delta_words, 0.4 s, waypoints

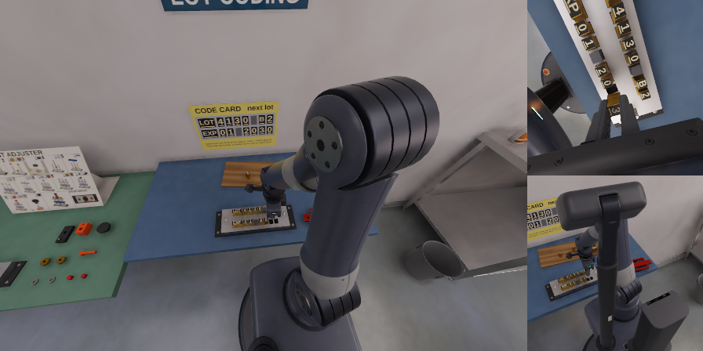R 33 620 323, 1 100 0, -3 0 100, 15. Base. Head -6 50. Camera 713, 0 77 64, 100 0 0

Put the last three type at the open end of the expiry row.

R left 2 down 1 near 6 ccw 4 close 15 B500500500
